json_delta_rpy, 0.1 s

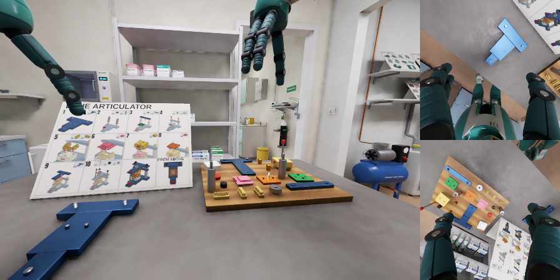R 304 -381 309, 0 0 -100, 0 100 0, 126, tips 0 -75 146, 12 74 147, -12 74 147. L 481 -8 232, 0 0 -100, 0 -100 0, 126, tips 0 75 145, 12 -74 147, -12 -74 147. Base. Head -46 9. Camera 172 -67 214, 69 -71 -16, -72 -70 0

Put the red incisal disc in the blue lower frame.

{"right": {"position": {"x": 2.3, "y": -1.5, "z": -1.9}, "rotation": {"roll": 0.5, "pitch": -0.2, "yaw": -0.2}}}
